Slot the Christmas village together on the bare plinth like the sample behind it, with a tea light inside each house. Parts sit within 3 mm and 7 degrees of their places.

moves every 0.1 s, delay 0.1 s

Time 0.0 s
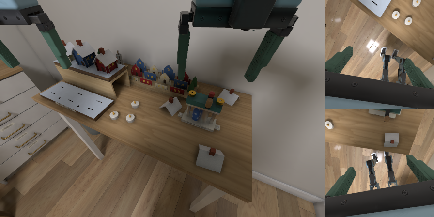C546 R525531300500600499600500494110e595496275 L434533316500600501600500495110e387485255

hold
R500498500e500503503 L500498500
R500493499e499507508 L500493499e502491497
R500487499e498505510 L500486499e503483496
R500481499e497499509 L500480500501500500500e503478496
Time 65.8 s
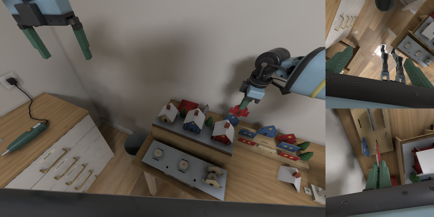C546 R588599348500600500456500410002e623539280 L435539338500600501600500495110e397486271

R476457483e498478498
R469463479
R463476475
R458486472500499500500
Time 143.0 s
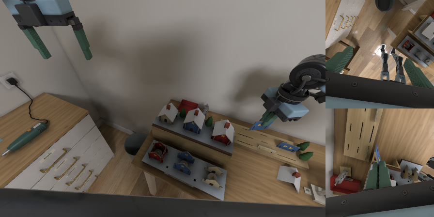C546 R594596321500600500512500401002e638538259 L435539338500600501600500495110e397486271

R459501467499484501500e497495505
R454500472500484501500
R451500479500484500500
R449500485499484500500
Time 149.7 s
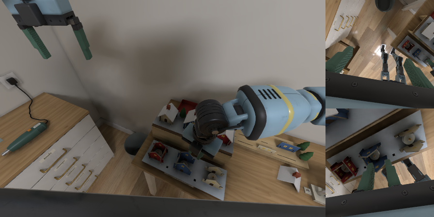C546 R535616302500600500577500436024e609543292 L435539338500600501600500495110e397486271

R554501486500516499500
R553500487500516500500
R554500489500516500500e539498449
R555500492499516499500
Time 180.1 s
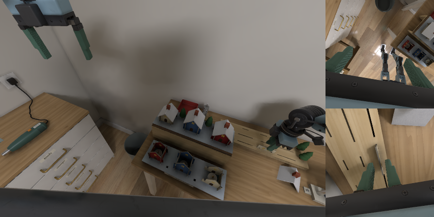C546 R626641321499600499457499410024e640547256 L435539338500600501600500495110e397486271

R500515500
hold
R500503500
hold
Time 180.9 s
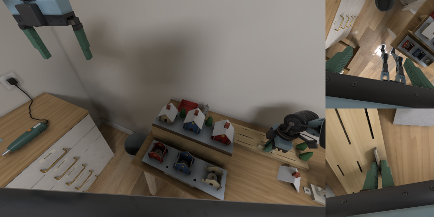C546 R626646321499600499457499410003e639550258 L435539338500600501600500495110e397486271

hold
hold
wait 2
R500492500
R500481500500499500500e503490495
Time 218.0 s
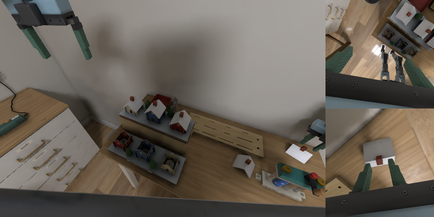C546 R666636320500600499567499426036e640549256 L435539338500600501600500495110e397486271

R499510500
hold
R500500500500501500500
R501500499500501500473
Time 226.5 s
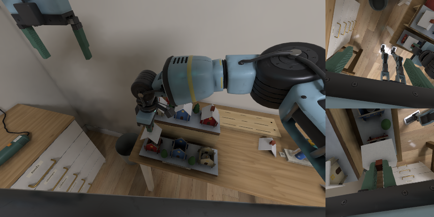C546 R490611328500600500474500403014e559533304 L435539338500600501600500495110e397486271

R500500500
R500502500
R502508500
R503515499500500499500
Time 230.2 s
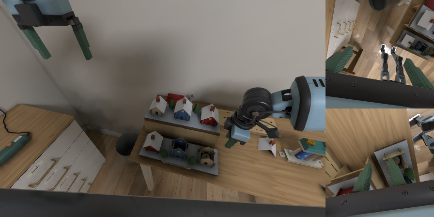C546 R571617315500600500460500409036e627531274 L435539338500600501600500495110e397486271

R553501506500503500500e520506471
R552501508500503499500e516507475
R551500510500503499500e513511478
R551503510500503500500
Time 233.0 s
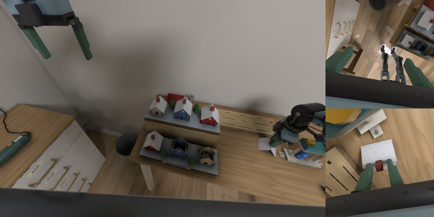C546 R634641327500600499448499415024e637548261 L435539338500600501600500495110e397486271

hold
hold
hold
R499491499500499500495
R497481497
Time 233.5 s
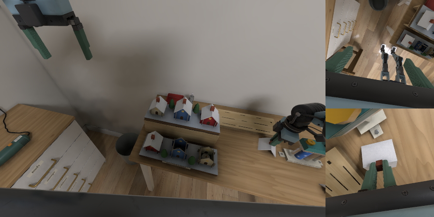C546 R634641327500600499448499415014e637548261 L435539338500600501600500495110e397486271

R489472490500498500500
R481469481500498500500
R473471474500497500500
R467476469500497500500
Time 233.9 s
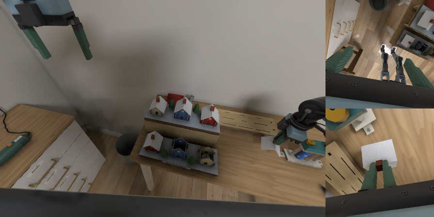C546 R628629321500600500451500413014e641544254 L435539338500600501600500495110e397486271

R464481466500497500500
R462484467499497500500
R457486473499496501500e502496493
R453488479499496501500e499495503
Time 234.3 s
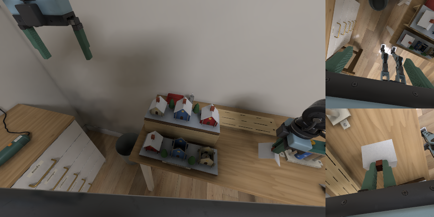C546 R612621307501600500455500411014e644542243 L435539338500600501600500495110e397486271

R450489487500497500500e495493516
R449489494500497500500
R447491499499496501500
R448491504500497501500
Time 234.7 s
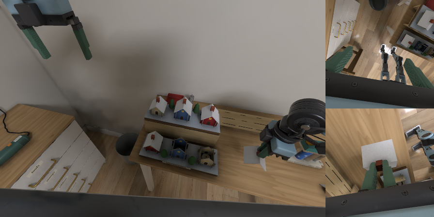C546 R591615302501600500460500408014e643539249 L435539338500600501600500495110e397486271

R447491508500497500500e477488545
R447492510500496500500e472487546
R448492512500496501500e468489544
R449492513500497501500e465491541
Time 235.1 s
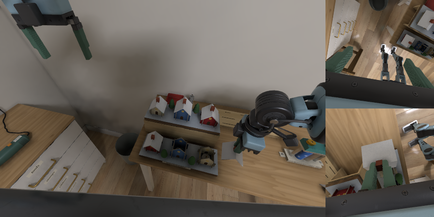C546 R568612306501600500465500406014e633534268 L435539338500600501600500495110e397486271

R450494513500497500500e463493539
R449493514500497501500e460494536
R448494513500497501500e458496533
R449494513501496500500e457497529
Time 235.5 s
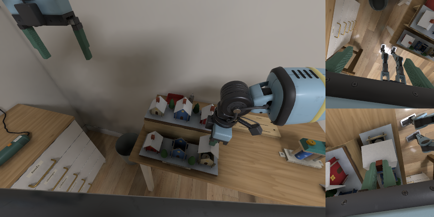C546 R546609312501600499469500405014e616531285 L435539338500600501600500495110e397486271

R451497512501496500500e458499525
R455501511500497501500e459502521
R466505509
R479507506500499500500
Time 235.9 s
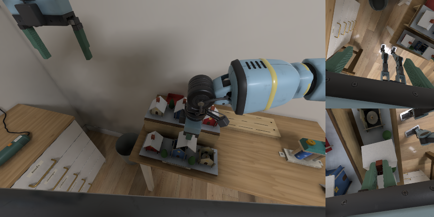C546 R525608317501600500474500403014e597530297 L435539338500600501600500495110e397486271

R491506503
hold
R500500500
hold
R500501500
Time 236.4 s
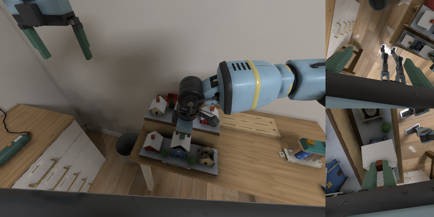C546 R521610319501600500475500403014e591532299 L435539338500600501600500495110e397486271

R500506500
R500512501
R500515501
R500516501500501500500
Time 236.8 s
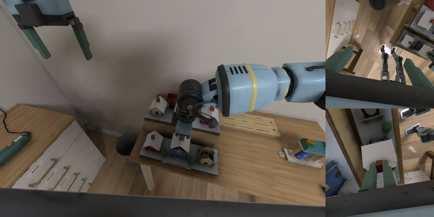C546 R521614319501600500475500403014e591534300 L435539338500600501600500495110e397486271

R499516500
R499516500
R500515500
R501513500
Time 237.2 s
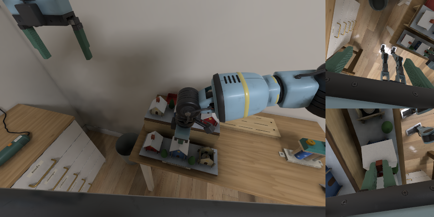C546 R521621319501600500474500404014e590538300 L435539338500600501600500495110e397486271

R500508500
hold
hold
hold
R500500500500500500517
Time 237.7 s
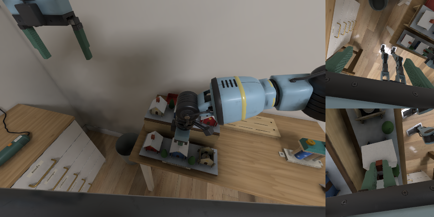C546 R521623319501600500474500404014e589540301 L435539338500600501600500495110e397486271

hold
hold
hold
R500495500
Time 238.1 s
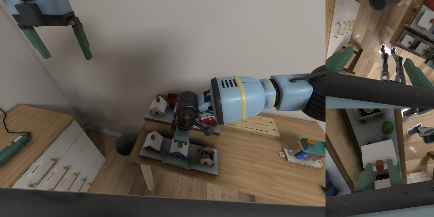C546 R521623319501600500474500404031e589540301 L435539338500600501600500495110e397486271

R500486500
R509480497500502500500
R524480493500506500500
R538484489500511500505e536486483
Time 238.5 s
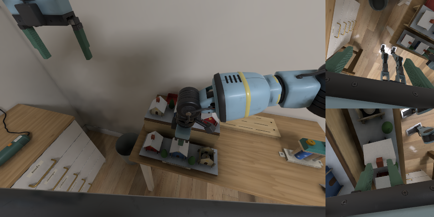C546 R523618318501600500473500404031e592537300 L435539338500600501600500495110e397486271

R546491487500513500500e542489478
R550498486500513500500e545495474
R551502485499514500500e544500471
R551502485499514500500e543502467
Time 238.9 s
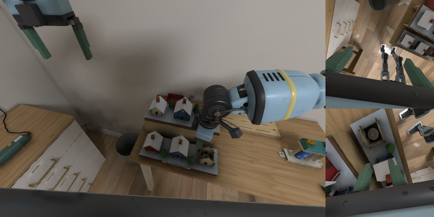C546 R541614313501600500456501410036e609533291 L435539338500600501600500495110e397486271

R550502486500513500500e540503464
R550504485500514500500e537504461
R550504486500514499500
R551504486500514499500
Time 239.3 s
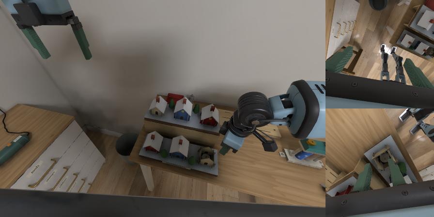C546 R563615306500600500438500421036e627534274 L435539338500600501600500495110e396486271

R551505485500514500500
R551504485500513500500
R551503485500513500500
R550504485500514500500
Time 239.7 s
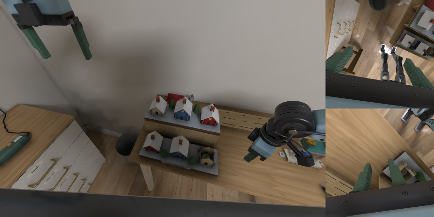C546 R585617300500600500423500436036e641538253 L435539338500600501600500495110e396486271

R550504486499514499500
R551504486499514499500
R552504485500514499500
R550504485500513500500
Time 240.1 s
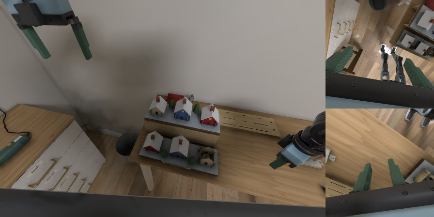C546 R607618293500600499411500454036e647544231 L435539338500600501600500495110e397486271

R550503485500513500500
R550503485500514499500e497511467
R551503485500514499500e496511470
R550504486500514500500e496510476
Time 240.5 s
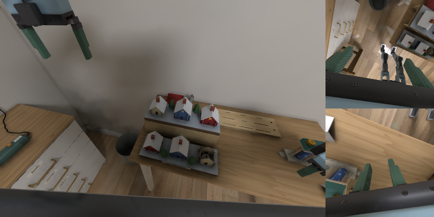C546 R629620286500600499404500473036e647548214 L435539338500600501600500495110e396486271

R550504486500514500500e496507481
R551506484500513499500e497506485
R550505486500513499500e497503489
R548507486500513499500e499502495
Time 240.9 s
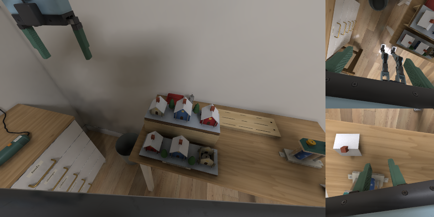C546 R651622280499600500400499493036e645552205 L435539338500600501600500495110e396486271

R546509487500513500500e500500498
R538511488500511500500e501500501
R526512493500506499500e501499503
R514510496500503499500e501499503
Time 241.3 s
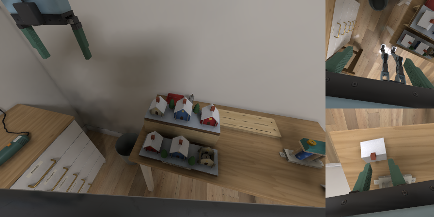C546 R670625274499600500401499512036e645552204 L435538338500600501600500495110e396486270

R505504499e500500501
hold
hold
hold
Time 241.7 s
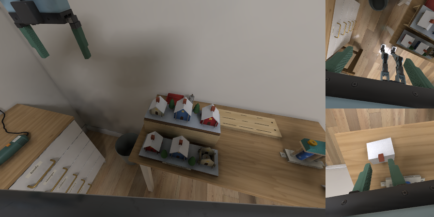C546 R674628272500600500401500515036e645552204 L435538337500600501600500495110e396486270

hold
R499508502
R498515504
R499520504e503493513
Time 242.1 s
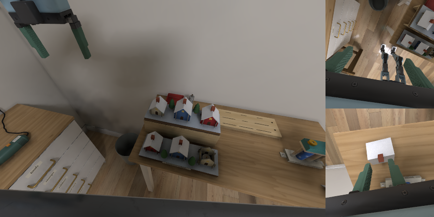C546 R673630273500600500401500514036e646552205 L435538337500600501600500495110e396486270

R499523502500499501500e503491515
R499522501e503492514
R500519500500500500500e502495512
R500510500
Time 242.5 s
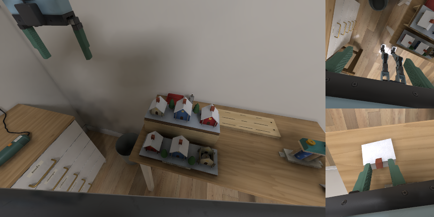C546 R673640275499600499401499514036e647549212 L435539338500600501600500495110e397486271

hold
hold
R500500500500500500474
hold
